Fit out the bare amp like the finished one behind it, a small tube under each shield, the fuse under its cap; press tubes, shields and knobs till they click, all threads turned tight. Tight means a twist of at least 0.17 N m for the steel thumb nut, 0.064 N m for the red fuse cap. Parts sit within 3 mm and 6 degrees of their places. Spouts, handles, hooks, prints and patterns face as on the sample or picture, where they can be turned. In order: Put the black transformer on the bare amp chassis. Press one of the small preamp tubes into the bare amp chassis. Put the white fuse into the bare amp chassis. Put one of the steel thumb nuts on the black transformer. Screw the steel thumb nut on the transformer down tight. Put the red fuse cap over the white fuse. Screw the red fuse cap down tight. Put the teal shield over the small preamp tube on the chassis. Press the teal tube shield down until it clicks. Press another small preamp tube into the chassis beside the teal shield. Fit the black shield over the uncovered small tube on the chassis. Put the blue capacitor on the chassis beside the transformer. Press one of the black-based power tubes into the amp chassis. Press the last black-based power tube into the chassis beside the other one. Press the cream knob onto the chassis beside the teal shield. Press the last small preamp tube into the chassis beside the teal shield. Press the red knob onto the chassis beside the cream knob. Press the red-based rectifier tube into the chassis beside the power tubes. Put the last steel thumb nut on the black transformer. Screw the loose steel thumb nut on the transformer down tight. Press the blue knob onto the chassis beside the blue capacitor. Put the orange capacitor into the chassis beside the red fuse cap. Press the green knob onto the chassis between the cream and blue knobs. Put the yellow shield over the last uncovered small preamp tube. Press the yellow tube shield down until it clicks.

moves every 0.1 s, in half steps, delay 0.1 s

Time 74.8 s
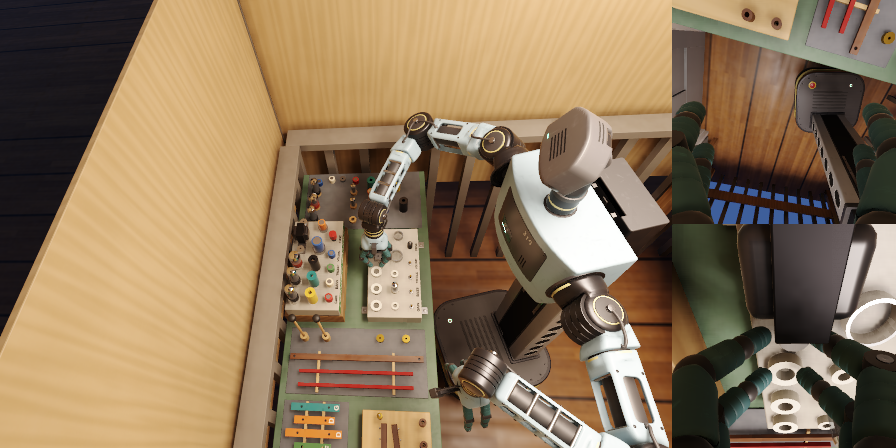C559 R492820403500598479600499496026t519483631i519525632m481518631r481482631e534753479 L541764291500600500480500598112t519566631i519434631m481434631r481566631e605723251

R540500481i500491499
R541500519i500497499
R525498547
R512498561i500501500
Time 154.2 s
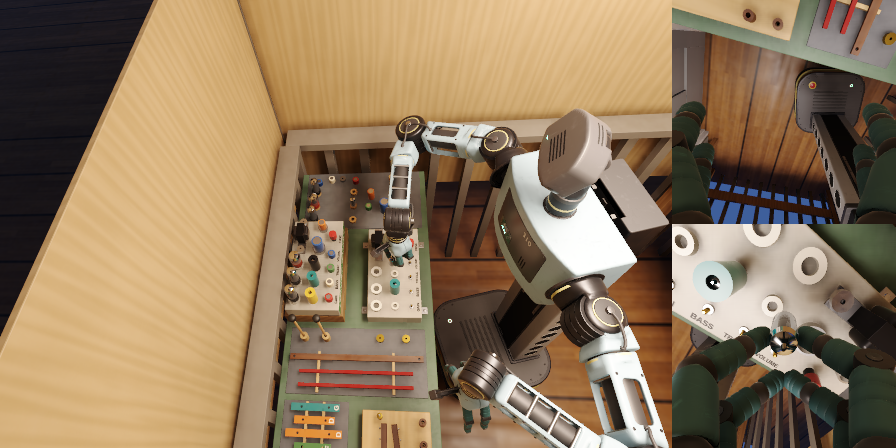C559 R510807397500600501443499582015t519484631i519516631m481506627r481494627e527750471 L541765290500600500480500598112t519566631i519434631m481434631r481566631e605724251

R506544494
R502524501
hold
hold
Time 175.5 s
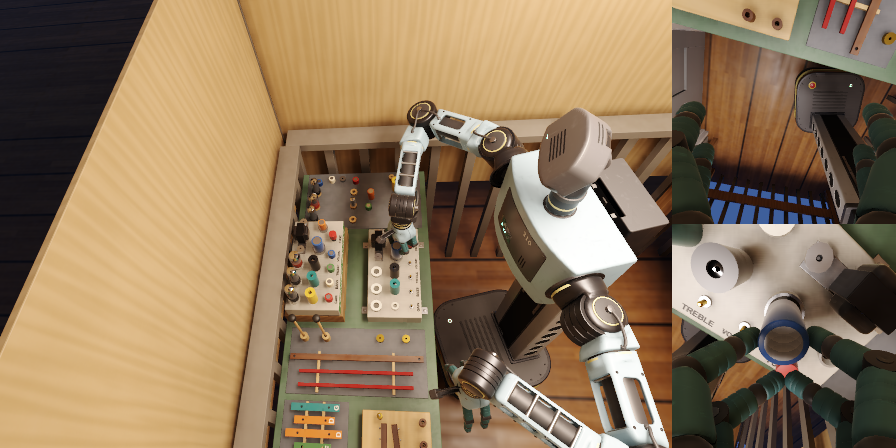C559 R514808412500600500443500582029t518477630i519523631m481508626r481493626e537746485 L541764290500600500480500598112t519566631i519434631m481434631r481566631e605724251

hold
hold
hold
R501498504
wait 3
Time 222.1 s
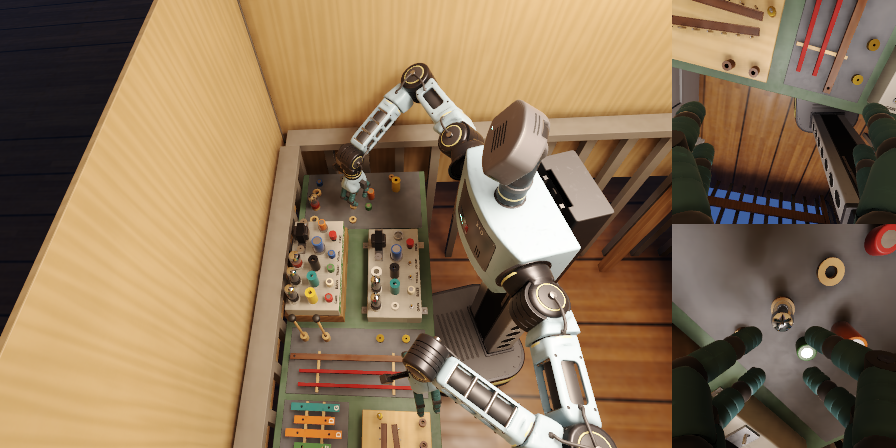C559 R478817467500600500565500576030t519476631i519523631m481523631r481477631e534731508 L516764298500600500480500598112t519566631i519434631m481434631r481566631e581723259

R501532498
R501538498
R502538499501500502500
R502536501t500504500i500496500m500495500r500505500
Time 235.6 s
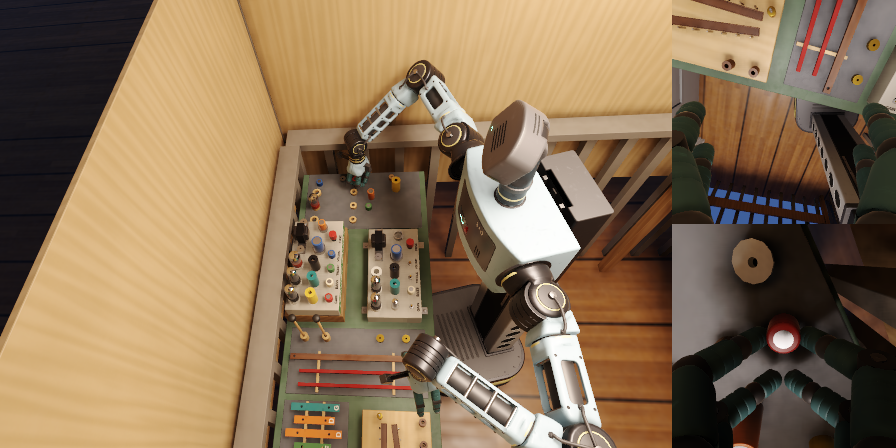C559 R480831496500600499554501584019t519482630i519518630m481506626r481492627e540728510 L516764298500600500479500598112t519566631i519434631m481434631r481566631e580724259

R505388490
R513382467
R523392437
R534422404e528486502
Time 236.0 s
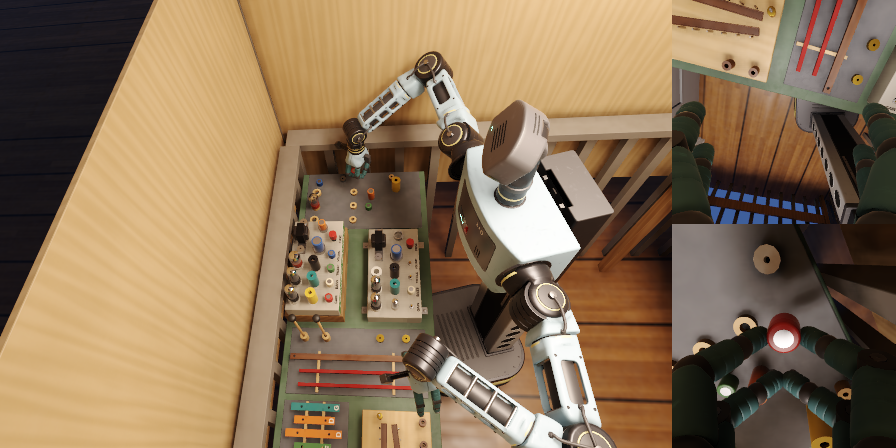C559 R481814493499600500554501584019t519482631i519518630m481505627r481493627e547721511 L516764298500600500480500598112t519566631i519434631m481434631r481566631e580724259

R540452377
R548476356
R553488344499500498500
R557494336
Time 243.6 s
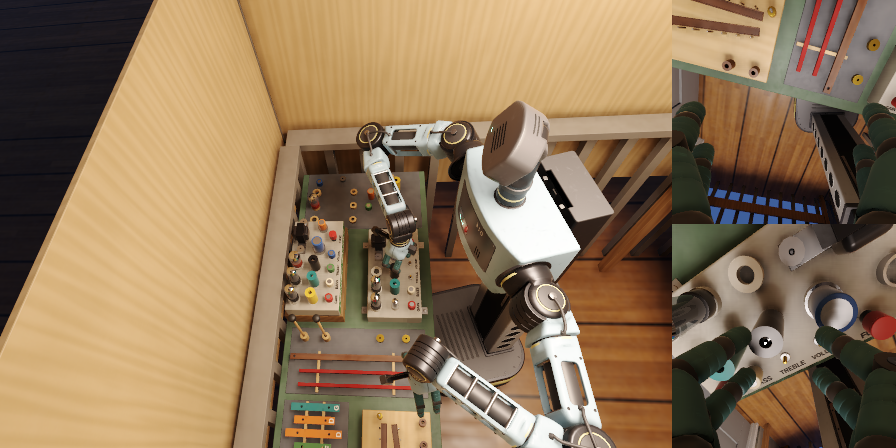C559 R508806404496600501554501584046t519469631i519531631m481531631r481469631e501749479 L516765298500600500480500598112t519566631i519434631m481434631r481566631e581724259

R432500669506500505500
R436500670506500505500
R445500669506500505500
R446502660506500505500
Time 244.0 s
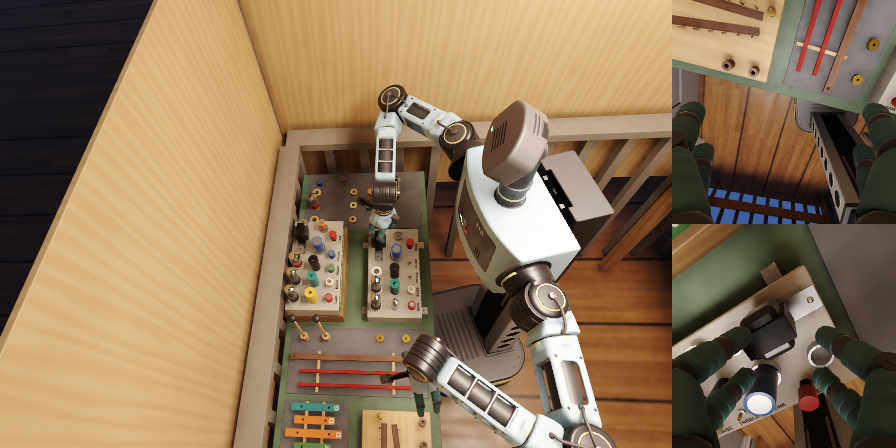C559 R498806428495600502554501584046t519469631i519531631m481531631r481469631e516740497 L516764298500600500479500598112t519566631i519434631m481434631r481566631e581724259

R442502647504500505500
R427504631504500507500
R411504615504500507500
R394506597506500506500
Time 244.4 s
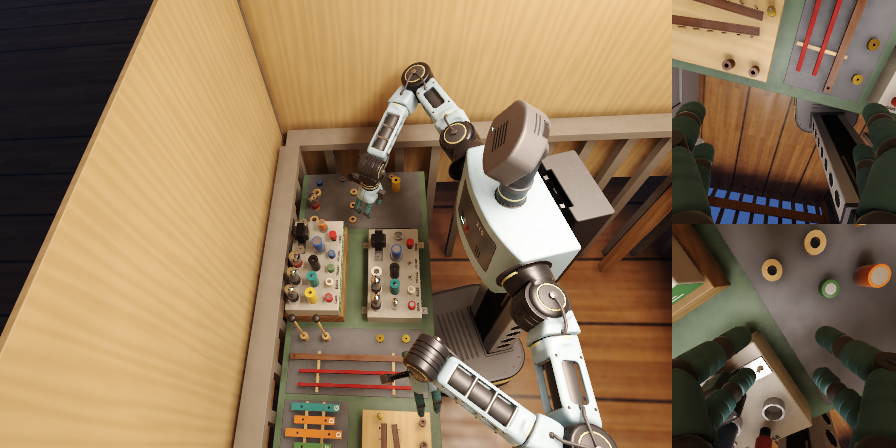C559 R485806454492600504554501584046t519469631i519531631m481531631r481469631e535729509 L517764298500600500479500598112t519566631i519434631m481434631r481566631e580724259

R379508578507500508500
R367512559507500510500
R356514543507500510500
R351514533507500510500e419532460
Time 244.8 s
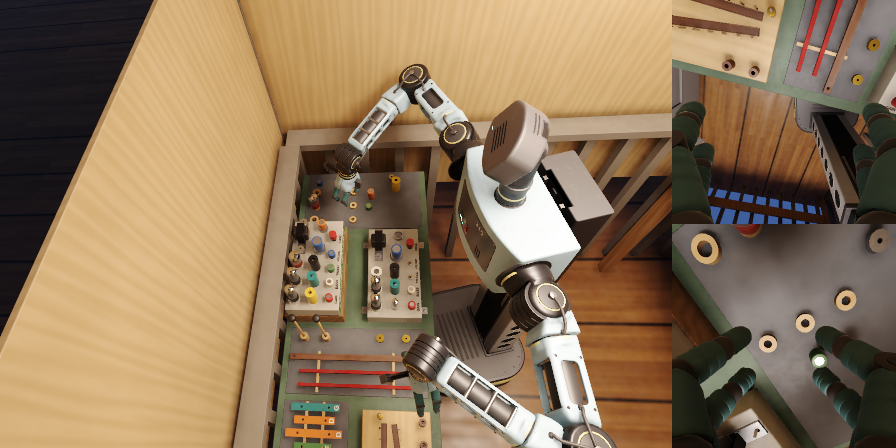C559 R464808466488599508554500584046t519469631i519531631m481531631r481469631e529732506 L516764298500600500480500598112t519566631i519434631m481434631r481566631e580724259

R353514526505500511500e417532452
R384520518505500511500e430524456
R421526509
R461522503
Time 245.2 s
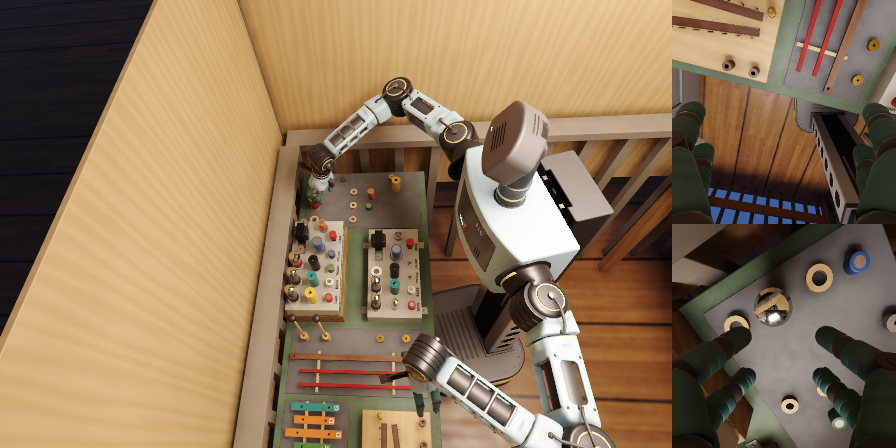C559 R444812470484598510554500584046t519469631i519531631m481531631r481469631e517736499 L516765298500600500480500598112t519566631i519434631m481434631r481566631e581724259

R483512499
hold
hold
hold
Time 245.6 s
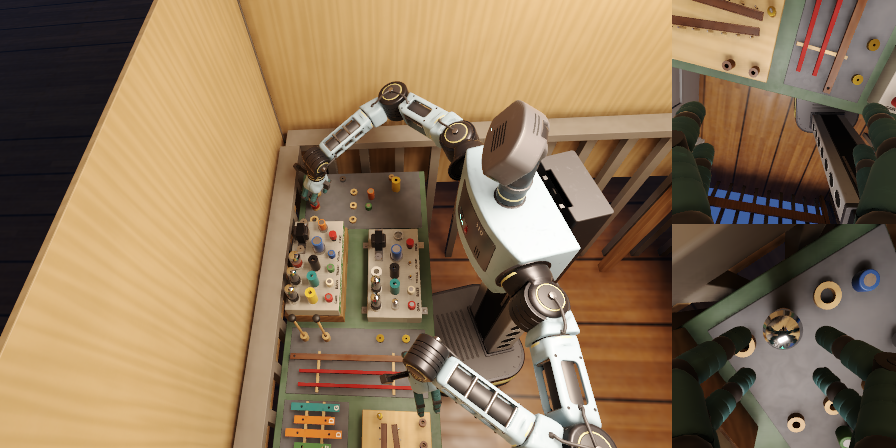C559 R441813470483598511554500584046t519469631i519531631m481531631r481469631e516737498 L517764298500600500479500598112t519566631i519434631m481434631r481566631e581724259

hold
hold
R503498497
R503498497
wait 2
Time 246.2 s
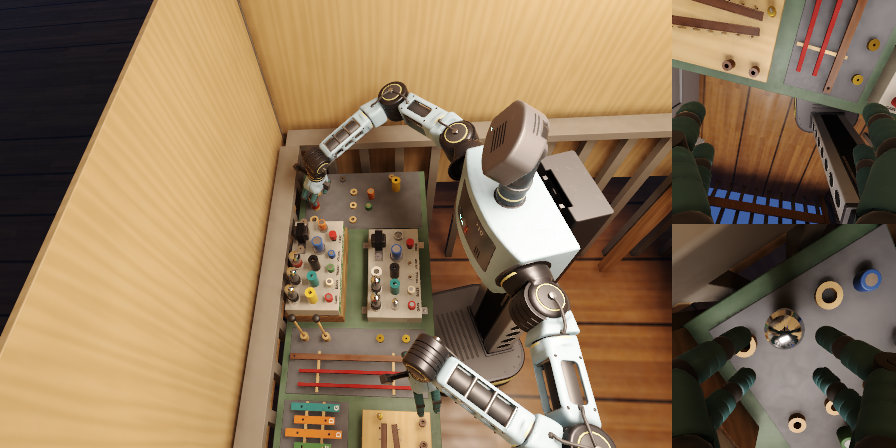C559 R441813469483598511554500584046t519469631i519531631m481531631r481469631e516737498 L516764298500600500480500598112t519566631i519434631m481434631r481566631e581724259

R503516497
R505532496
R506546498
R504548501t500504500i500495500m500496500r500505500
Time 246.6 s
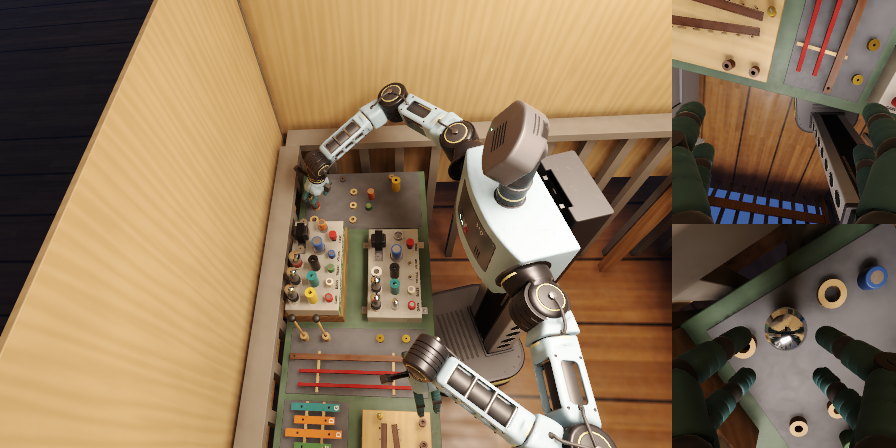C559 R442818469483598511554500584046t519469631i519531631m481531631r481469631e515739497 L516764298500600500480500598112t519566631i519434631m481434631r481566631e581724259

R502536501
R502522499t500504500m500496500r500505500
R502510499t500504500i500495500m500496500r500505500
Rt500504500i500495500m500496500r500505500
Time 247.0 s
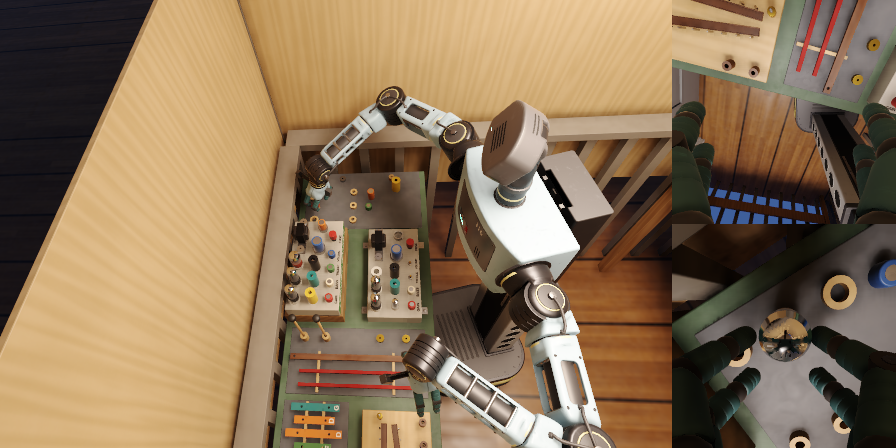C559 R442823469483598511554500584037t519473631i519526631m481528631r481474631e514740496 L516764298500600500480500598112t519566631i519434631m481434631r481566631e581724259

Rt500504500i500496500m500496500
R502498499t500501500m500498500
R502496499t500505499i500491498m500493499r500508498
R502492499t500509497i500484495m500487496r500513495
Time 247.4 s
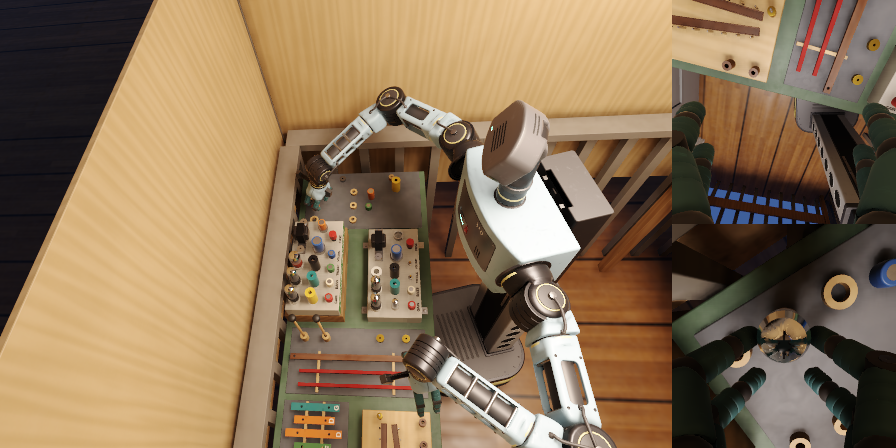C559 R442823469483598511554500584034t519475631i519525631m481524631r481477631e514740496 L516764298500600500479500598112t519566631i519434631m481434631r481566631e581724259

R502478499t500510497i500483495m500486496r500514495
R508462500501498502500t500512497i500482494m500488496r500512496
R532448495501480502500r500506498
R560440490500458500500t500510498i500484495m500499500r500501500
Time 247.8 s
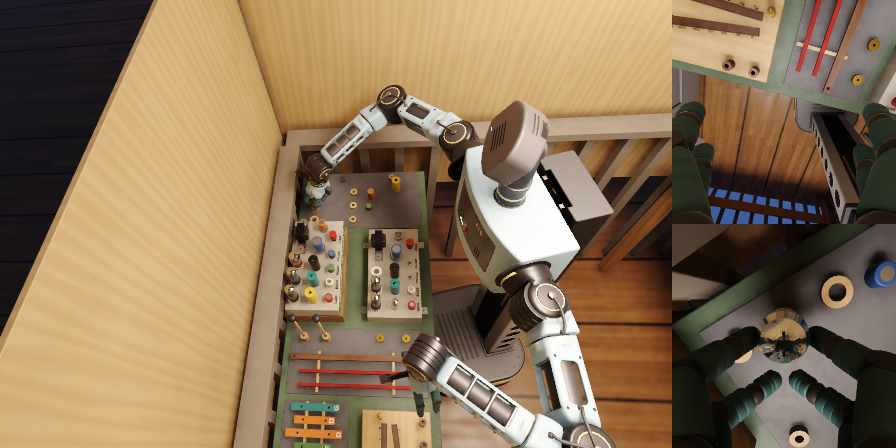C559 R443818469482598511551500586031t519476630i519524631m481509626r481492626e516738498 L516765298500600500480500598112t519566631i519434631m481434631r481566631e581724259

R588438486500436500500t500507499i500487497m500504502r500496502
R606438485500422500500t500508498
R614442482500416500500t500511497i500483495m500499500r500501500
R617442479502412499500i500482495r500503499
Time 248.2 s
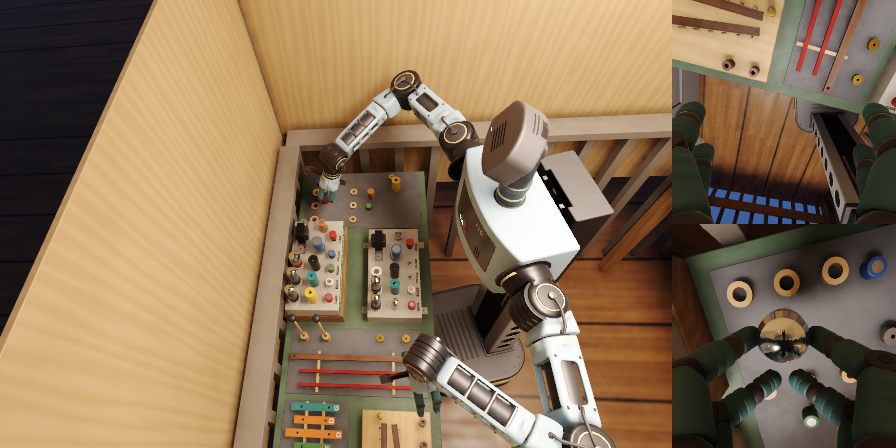C559 R458808466479598503515500599031t519476631i519524631m481512628r481490628e530731507 L517764298500600500479500598112t519566631i519434631m481434631r481566631e581724259

R615444472501412498500i500482494m500496498r500504498
R613446460501412498500
R606452443499412498500
R596456425499412498500
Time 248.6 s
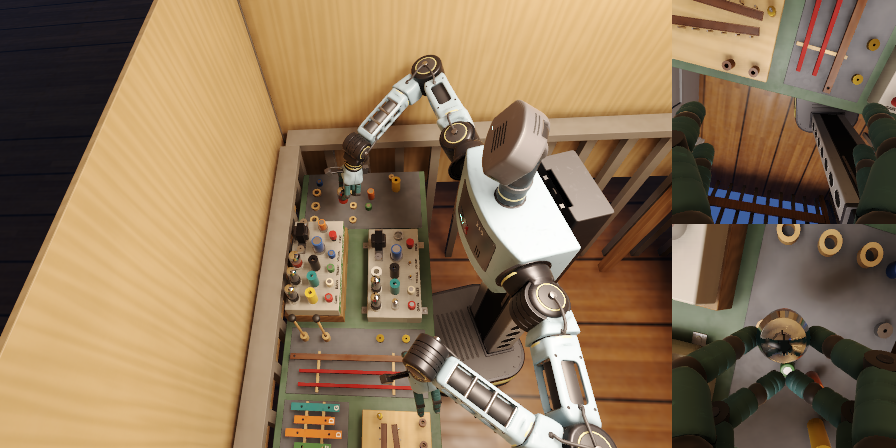C559 R476799460480598494466499594031t519476631i519524631m481509626r481493626e544724511 L516764298500600500479500598112t519566631i519434631m481434631r481566631e580724259

R577464403499414498500
R558472386499414498500
R540484371499414498500
R529492362499414498500
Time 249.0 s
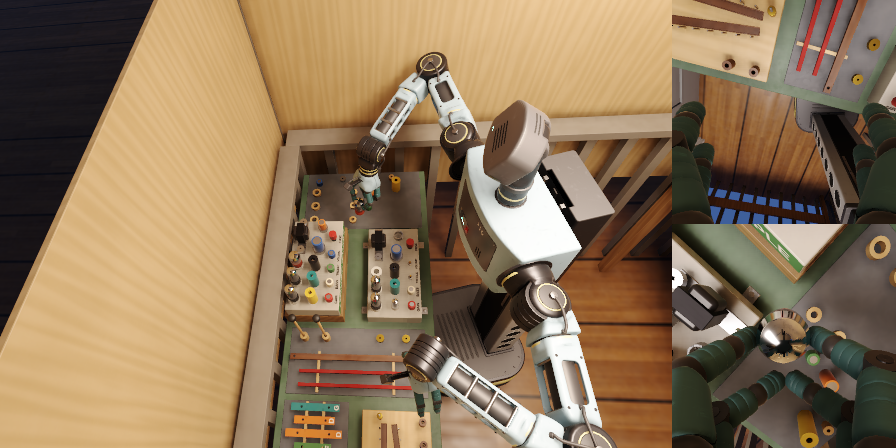C559 R487794443486598485426499567031t519476631i519524631m481509626r481493626e540726510 L517764298500600500479500598112t519566631i519434631m481434631r481566631e580724259

R525496355499412498500e374550457
R524498353498412499500
R522500353498412501500
R518508359498418501500
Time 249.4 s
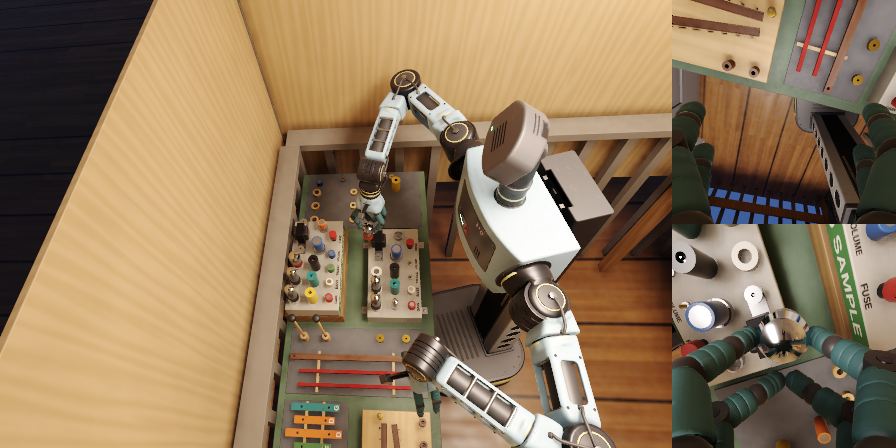C559 R490794419495598480403500523031t519476631i519524631m481509626r481493626e519734501 L516764298500600500480500598112t519566631i519434631m481434631r481566631e580724259

R515534383498436501500
R511560411498456501500
R507570448498476501500
R505564475
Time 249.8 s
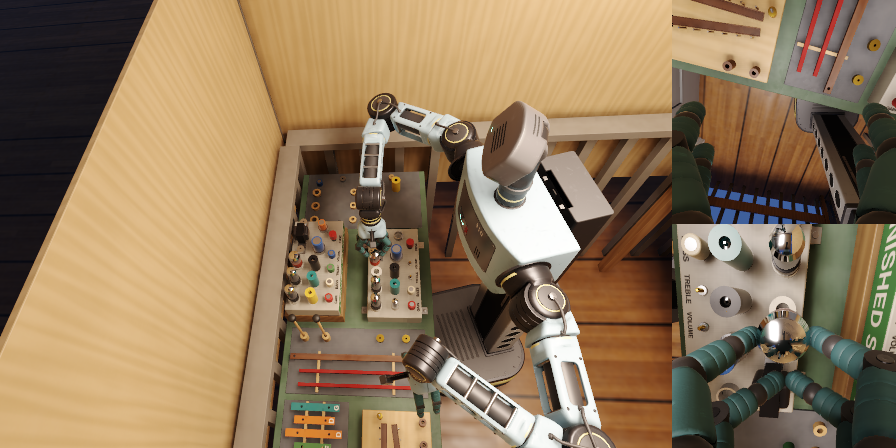C559 R492800403501598480400500494031t519476631i519524631m481509626r481493626e507740490 L516765298500600500480500598112t519566631i519434631m481434631r481566631e581724259

R503544495
hold
hold
hold
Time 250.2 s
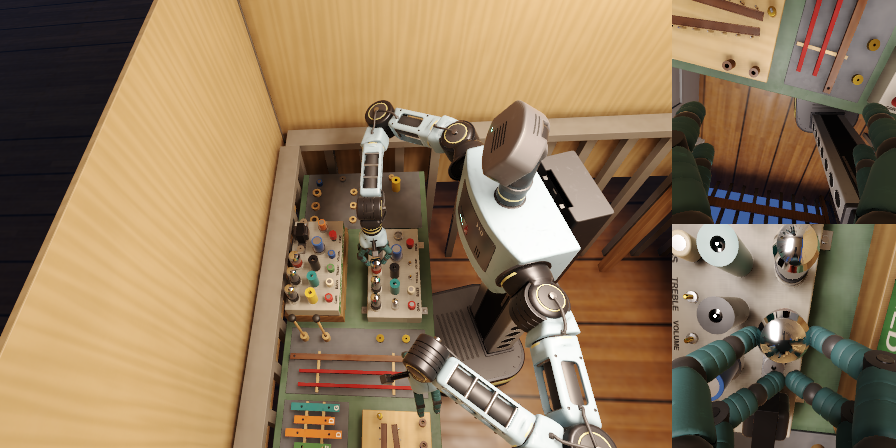C559 R492807401502598479400500491031t519476631i519524631m481509626r481493626e505744487 L517764298500600500480500598112t519566631i519434631m481434631r481566631e581724259

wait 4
R503498503
hold
hold
hold
R501500502
R501502504
R501506504
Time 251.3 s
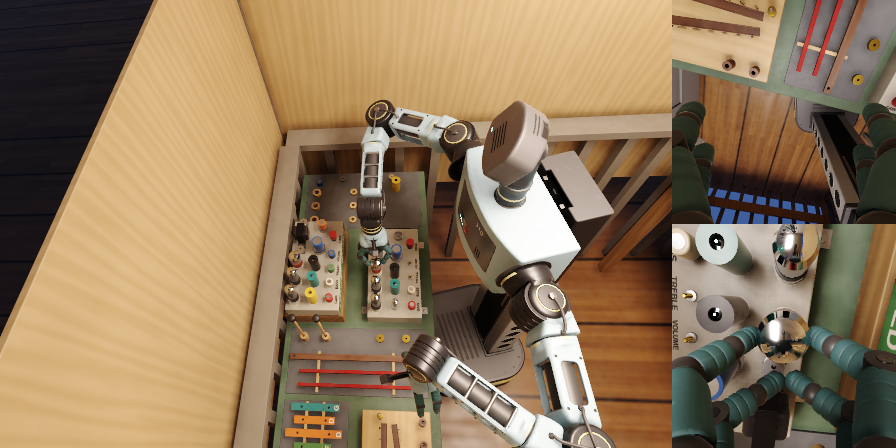C559 R492807401502598479400500492031t519476631i519524631m481509626r481493626e506744487 L516765298500600500479500598112t519566631i519434631m481434631r481566631e581724259

R501510504
R501512502
R501512502
R502514501
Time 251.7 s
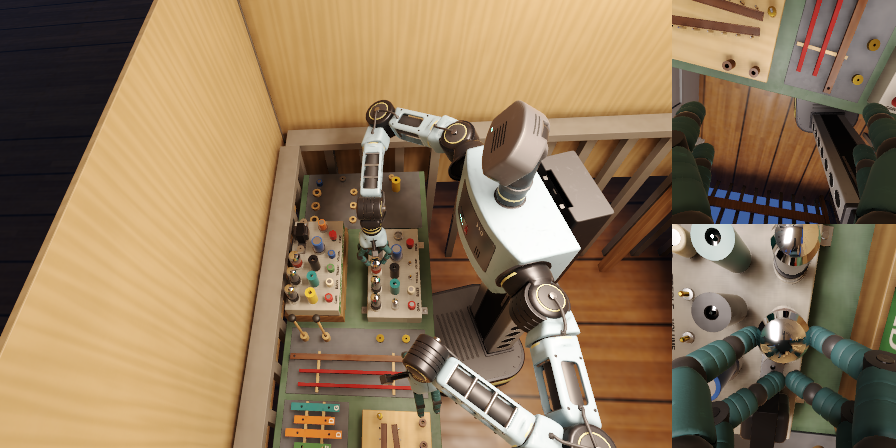C559 R492809401502598479400500492031t519476631i519524631m481509626r481493626e506745487 L516764298500600500480500598112t519566631i519434631m481434631r481566631e581724259

R502514501
R502514501
hold
hold
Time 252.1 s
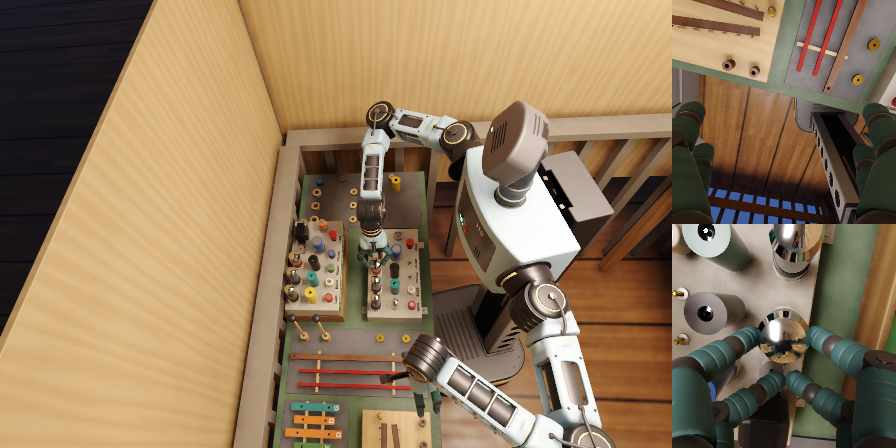C559 R492811401502598479400500492031t519476631i519524631m481509626r481493626e506746487 L516765298500600500480500598112t519566631i519434631m481434631r481566631e581724259

hold
R502502501t500515495i500476491m500495498r500505498
R502504501t500526489i500461479m500480488r500519488
R502510501t500535481i500450464m500469476r500531476
R502518501i500450463
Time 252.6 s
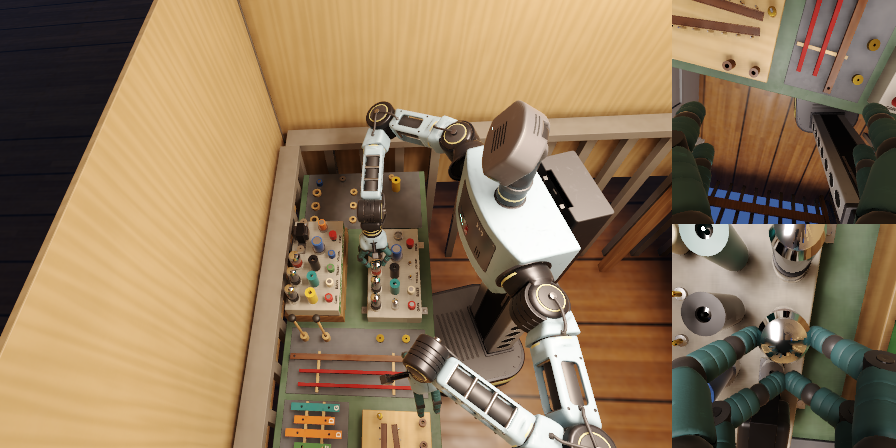C559 R492812401502598479400500492029t519478630i519523631m481506625r481496625e506746487 L517765298500600500479500598112t519566631i519434631m481434631r481566631e581724259

R502524501t499536481i500448461m500469475r500530475
R501530502t499535482i500448462
R501528502t499536481r500529476
hold
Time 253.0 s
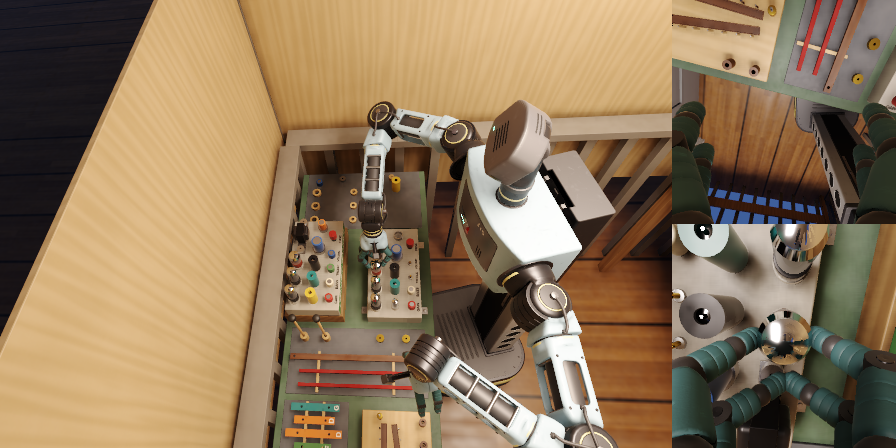C559 R492813401501597478400499492029t519478630i519523631m481506625r481496625e506746487 L517764298500600500480500598112t519566631i519434631m481434631r481566631e580723259

hold
hold
R499512504
R499500504t500528488i500457476m500476483r500524483
R499496502t500510497i500484495m500491495r500509495
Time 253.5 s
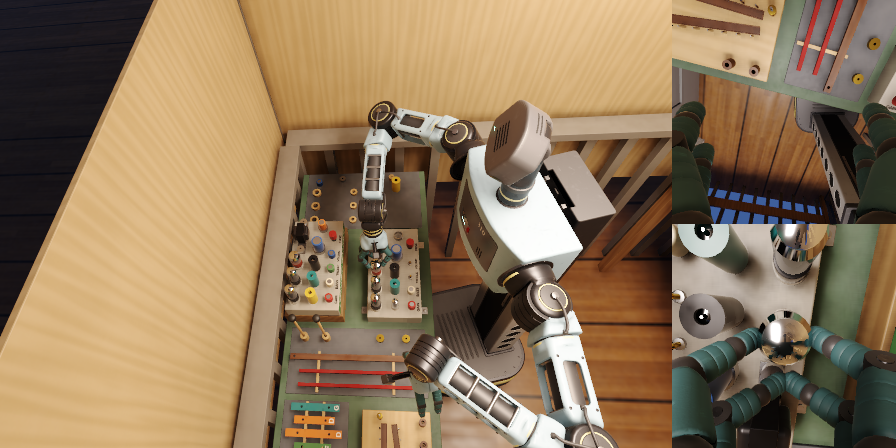C559 R492812401501597477400499492029t518478630i519523631m481506625r481496625e507746487 L517765298500600500480500598112t519566631i519434631m481434631r481566631e580724259

Rt500499500i500501500m500501500r500499500
R501496502t500497500i500503500m500503500r500497500
Rt500496500i500505500m500504500r500495500
R502496501t500492500i500508500m500516503r500483504
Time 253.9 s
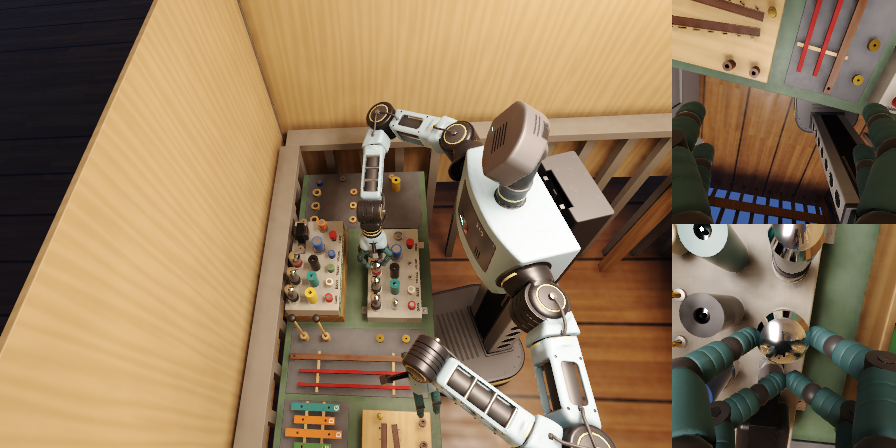C559 R492812401502598479400500492035t518474630i519525631m481509626r481494625e506746487 L516765298500600500479500598112t519566631i519434631m481434631r481566631e580724259

R502492501t500492501i500506500m500518504r500480505
R502472501t500497501i500503500m500517504r500482505
R500452508t500504501i500495500m500507503r500492503
R493440533504500501500t500505500i500495500
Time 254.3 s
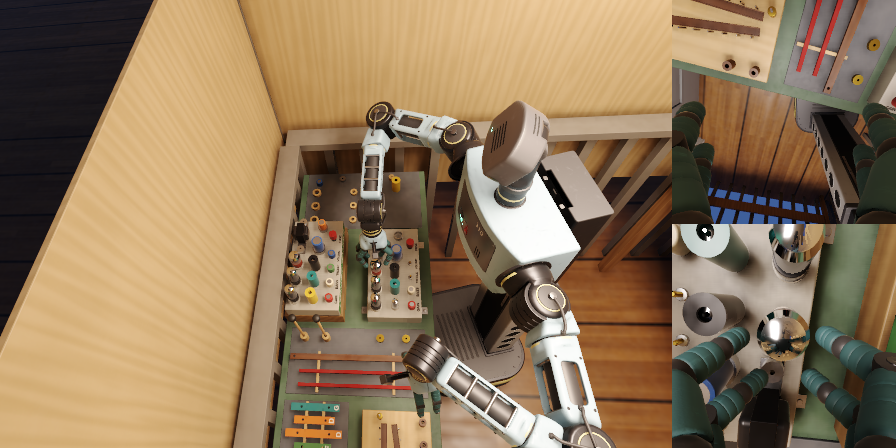C559 R492809401502598479400500492047t518468631i519531631m481526630r481475630e506744487 L516764298500600500480500598112t519566631i519434631m481434631r481566631e581724259

R485446567506502500500t500505500i500495500m500499501
R472474609513504500500i500496499m500496499r500505499
R465504638515506500500t500509498i500486496m500486496r500515496
R460526656519506501500t500503499i500494499m500494499r500505499
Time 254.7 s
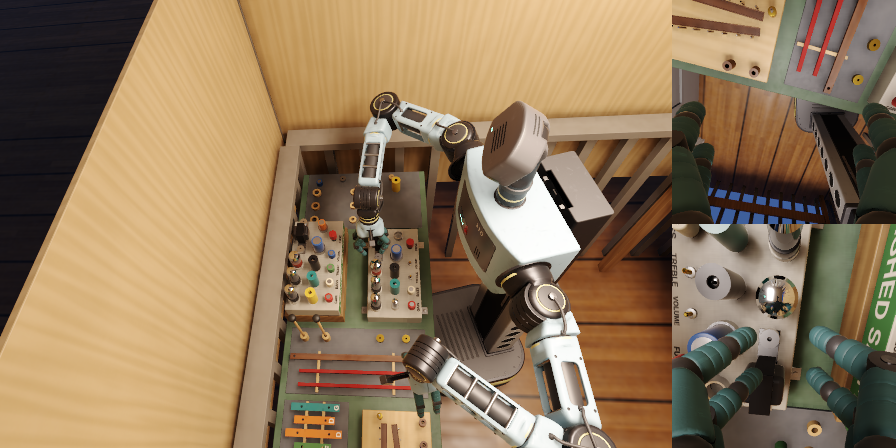C559 R489802413501599483400500493036t518473631i519525631m481524631r481476631e513739496 L516765298500600500480500598112t519566631i519434631m481434631r481566631e581724259

R459536663521506500500t500500501i500502501m500503501r500496501
R458540665521506502500t500497501i500507502
R458540665521506502500
R458540665521506502500
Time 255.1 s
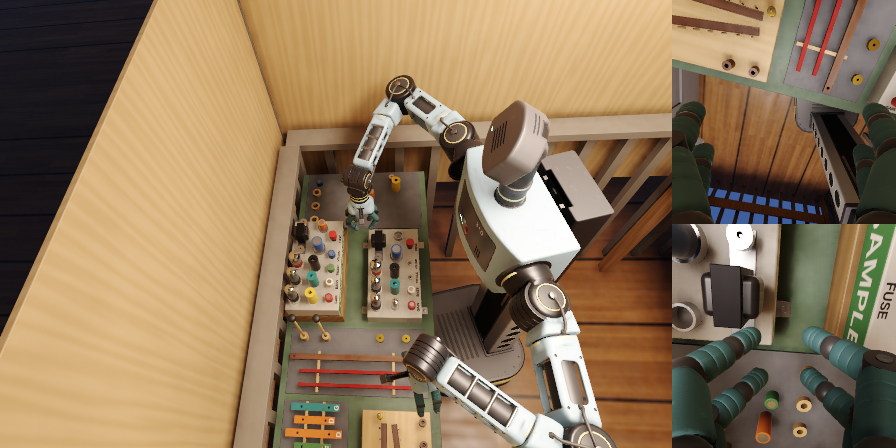C559 R482808439500600493400500497032t518475631i519524631m481523631r481477631e526734504 L516764298500600500479500598112t519566631i519434631m481434631r481566631e581724259

R457540668521506500500
R457540668521506500500
R457540668521506500500
R457540668523506501500
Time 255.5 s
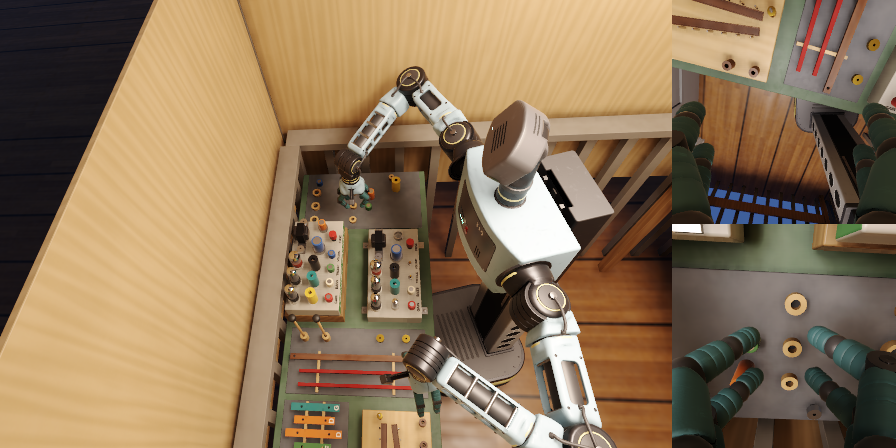C559 R474814467501600504400501500034t518475631i519525631m481525631r481475631e532731507 L516764298500600500479500598112t519566631i519434631m481434631r481566631e581724259

R458540665523506501500
R458538659521504502500
R462538645519504501500
R473538611515504502500
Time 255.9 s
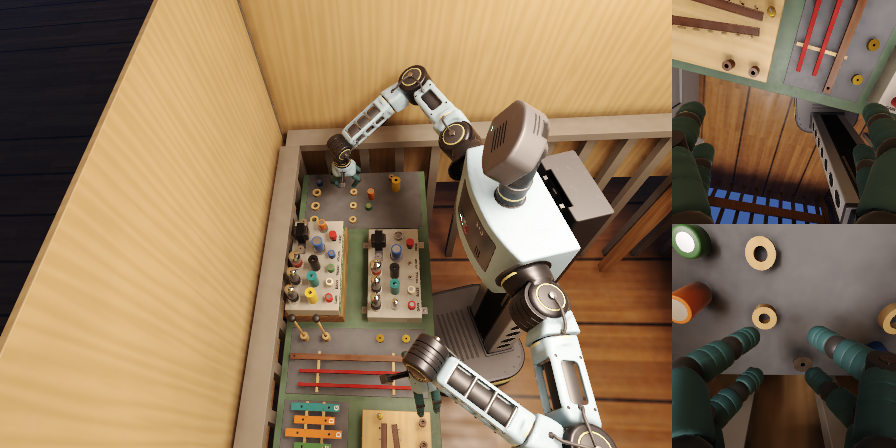C559 R467821494501599515400501503034t518475631i519525631m481525631r481475631e531732507 L516764298500600500480500598112t519566631i519434631m481434631r481566631e581724259

R484538572511502501500
R493528538
hold
hold
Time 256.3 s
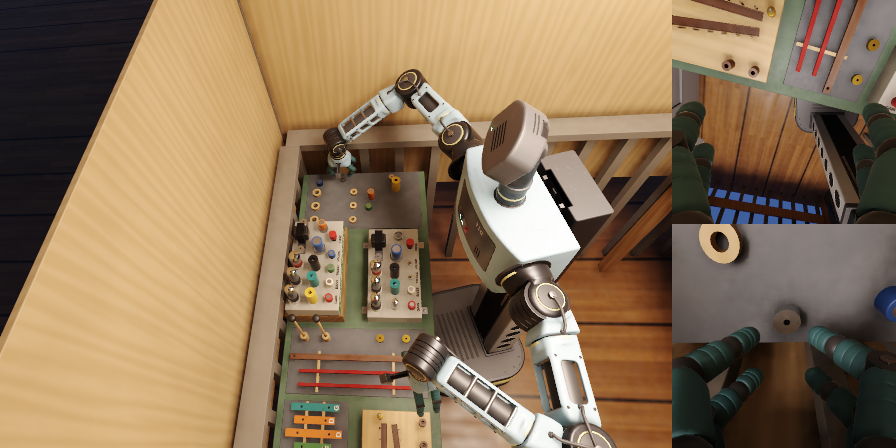C559 R464826506501598520400500505034t518475631i519525631m481525631r481475631e529735506 L516764298500600500479500598112t519566631i519434631m481434631r481566631e581724259

hold
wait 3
R501500498
hold
hold
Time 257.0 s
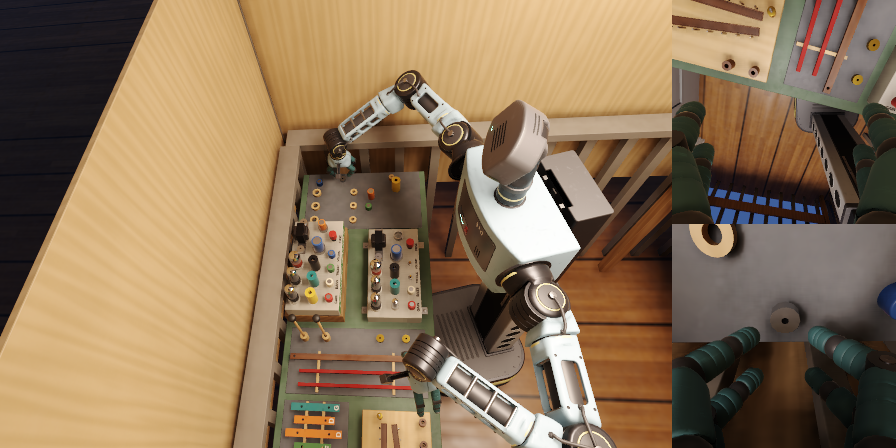C559 R464827506501598521400500504034t518475631i519525631m481525631r481475631e529735506 L516764298500600500480500598112t519566631i519434631m481434631r481566631e581724259

hold
R501508498
R501518498
R501528498500502500500
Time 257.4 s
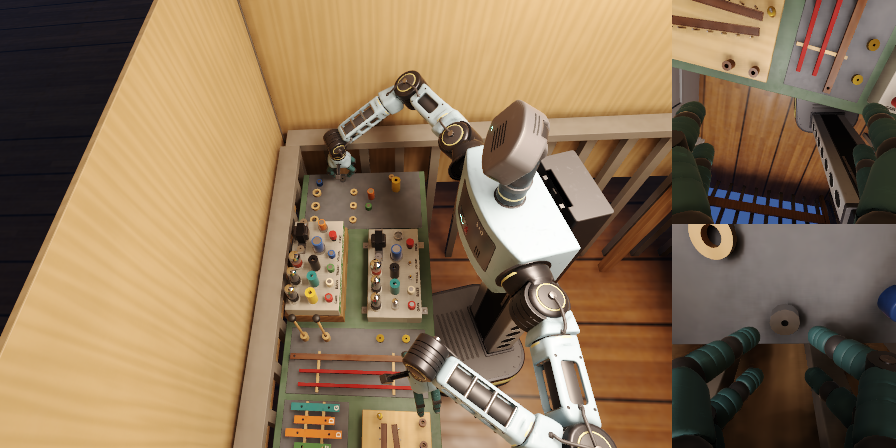C559 R464828506501598521400500504034t518475631i519525631m481525631r481475631e529735506 L516764298500600500480500598112t519566631i519434631m481434631r481566631e581724259

R499530498t500504500i500495500m500495500r500505500
R500522500
R502514499t500504500i500495500r500505500
Rt500504500i500495500m500495500r500505500
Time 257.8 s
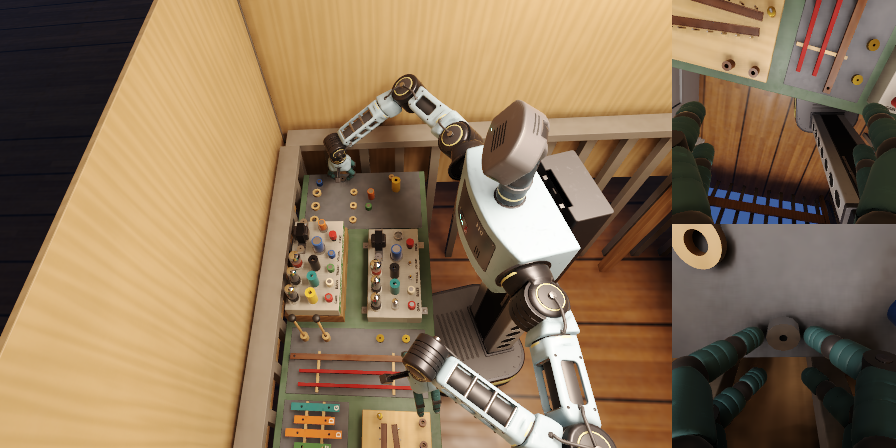C559 R464832506501598521400500505027t518478631i519522631m481521631r481479631e527737505 L516764298500600500480500598112t519566631i519434631m481434631r481566631e581724259

R502502499t500504500i500495500m500496500r500504500
Rt500501500i500498500m500498500
R502498499t500504499i500492498m500494498r500507498
Rt500508497i500486495m500488495r500512495
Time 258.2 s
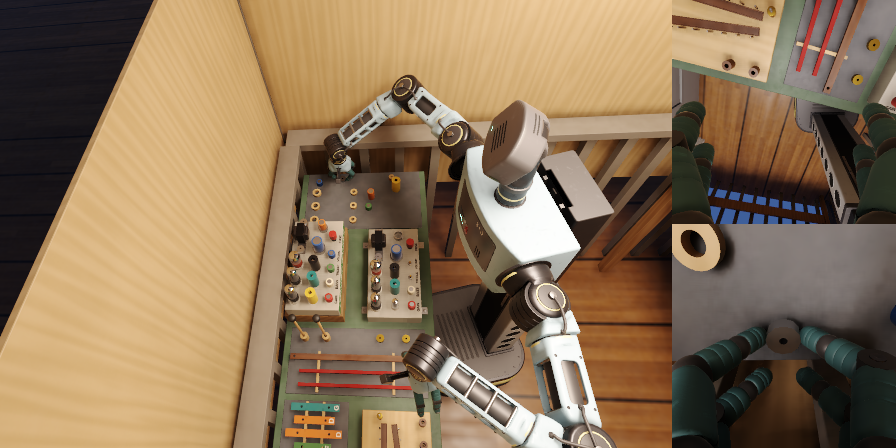C559 R464833505501598521400500505022t518480631i519519631m481517631r481484631e527737505 L516764298500600500479500598112t519566631i519434631m481434631r481566631e581724259

R503494497t500510496i500484494m500486494r500514494
R507480489m500490496
R513464475t500511497i500484494m500493498r500507498
R531458436
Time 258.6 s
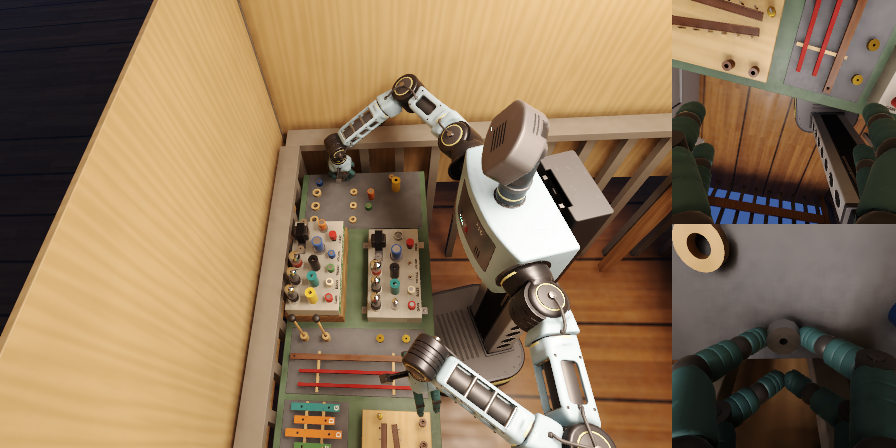C559 R465830504501598521400500505019t518482630i519517631m481507627r481494627e528736505 L516764298500600500480500598112t519566631i519434631m481434631r481566631e581724259

R551458399t500510497
R566460367
R574462352
R577462347
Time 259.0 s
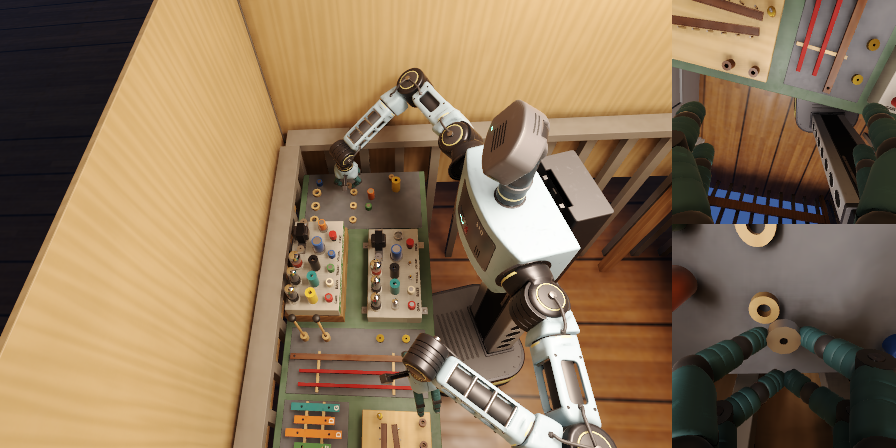C559 R472825488501598521400500505019t518482630i519517631m481507627r481494628e531734507 L516764298500600500479500598112t519566631i519434631m481434631r481566631e580724259

R578464345
R578464345
R578464345
R576464352
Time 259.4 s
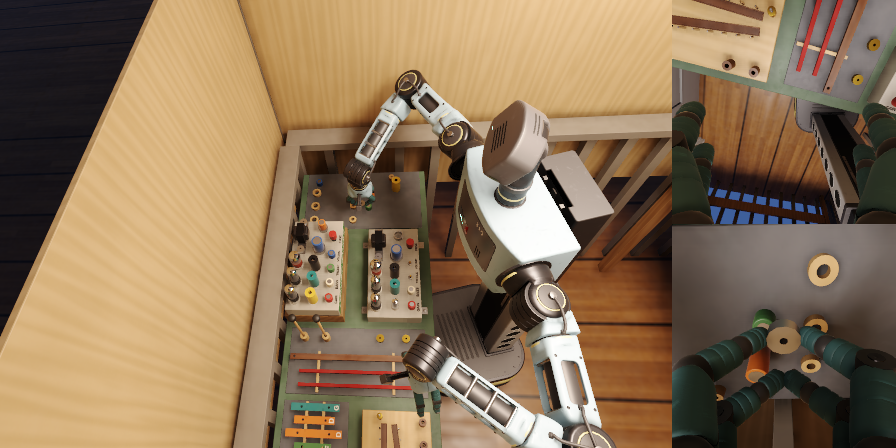C559 R486818460501598521400499505019t518482630i519517631m481507627r481494628e528736505 L516764298500600500479500598112t519566631i519434631m481434631r481566631e580724259

R569468362e438540460
R554484394e444536459
R537502428
R522510462
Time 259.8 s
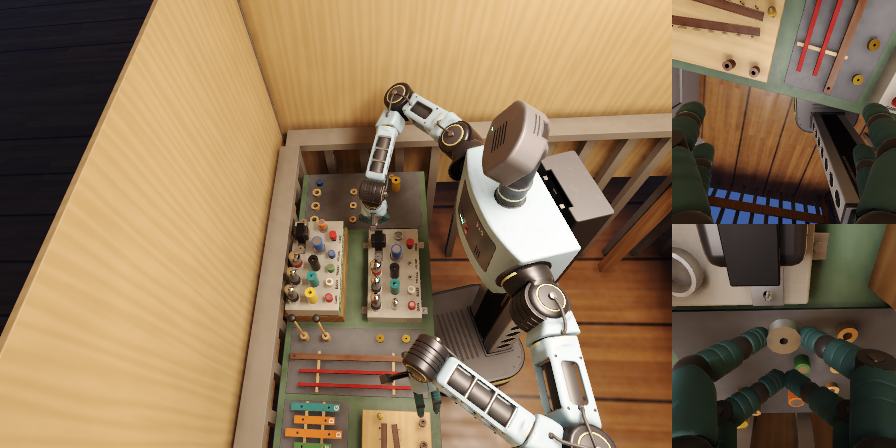C559 R495815441501598521400499505019t518482630i519517631m481507627r481494628e519742499 L516765298500600500480500598112t519566631i519434631m481434631r481566631e580723259

hold
hold
hold
R502500499
hold
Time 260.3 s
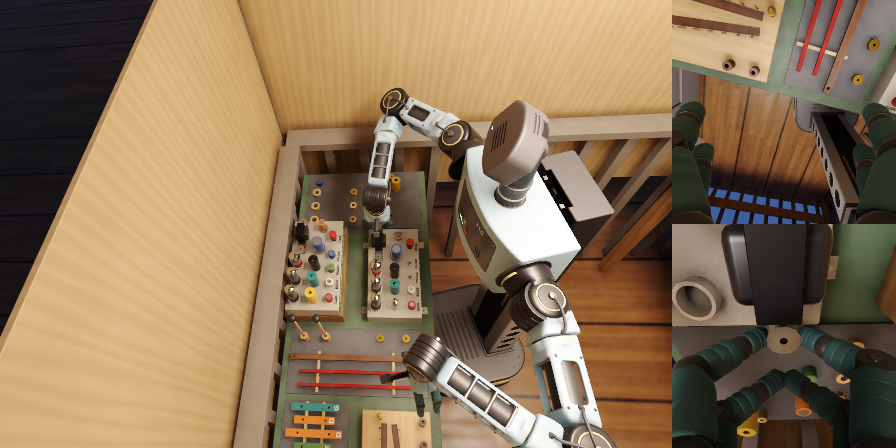C559 R496816439501598521400500505019t518482630i519517631m481507627r481494628e518743498 L516764298500600500479500598112t519566631i519434631m481434631r481566631e581723259

R502502501
R503504503
R503506503
R501510504
R501512502
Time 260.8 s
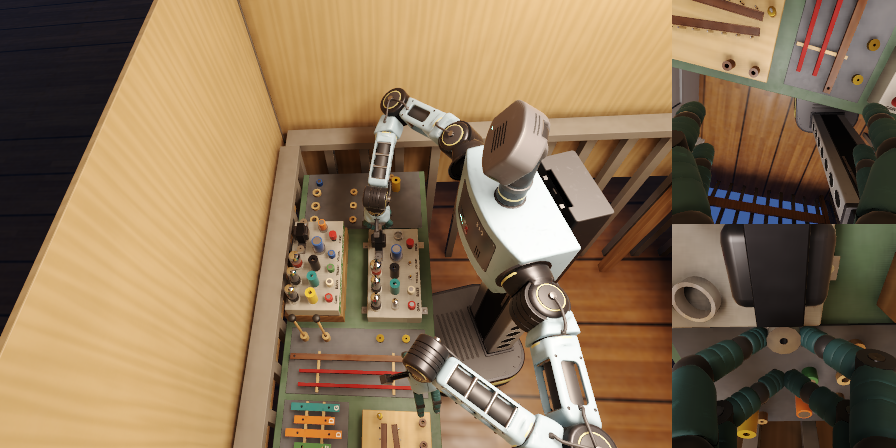C559 R496817439501598521400500505019t518482630i519517631m481507627r481494628e518744498 L516764298500600500480500598112t519566631i519434631m481434631r481566631e581723259

R502514501
R502514499
R502514499
R502510499
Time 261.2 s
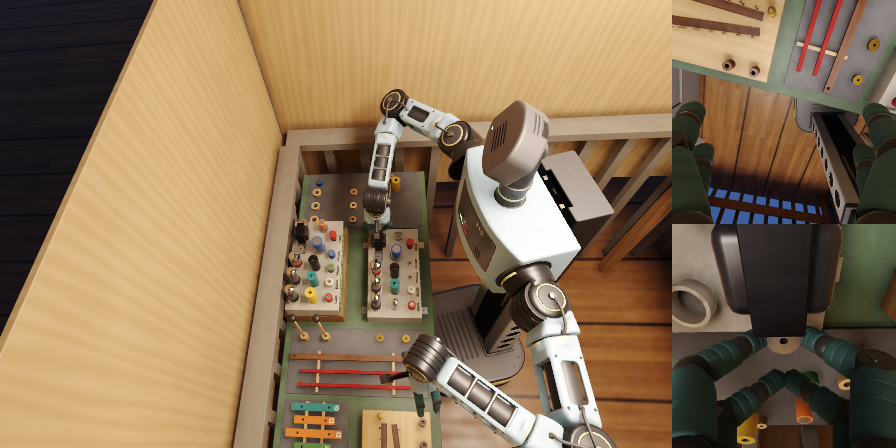C559 R496819439501598521400500505019t518482630i519517631m481507627r481494628e518745498 L516764298500600500480500598112t519566631i519434631m481434631r481566631e581723259

R502506501
hold
hold
hold
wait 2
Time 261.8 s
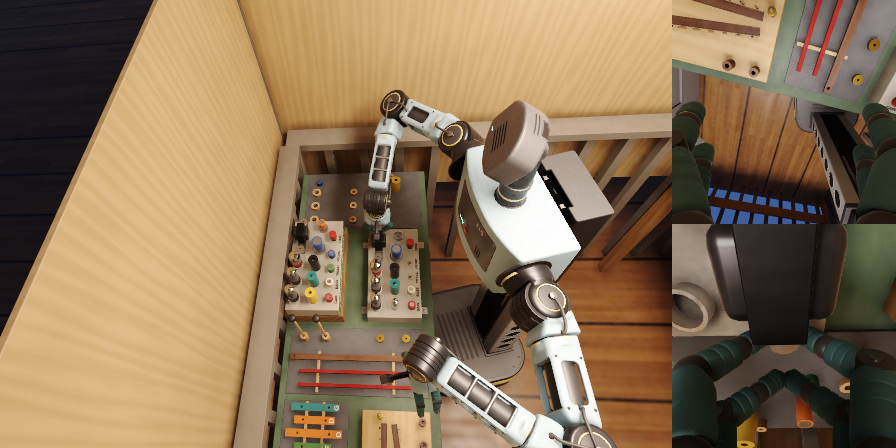C559 R496820439501598521400500505019t519482630i519517631m481507627r481494628e518745498 L516765298500600500480500598112t519566631i519434631m481434631r481566631e581723259

R501500504
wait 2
R502502501500506500500t500507498i500487495m500497498r500504498
R503502503500512500500t500502499i500496498m500499499r500501499
R503502503500516500500t500499500i500501500m500501500r500499500
R503500503498516501500
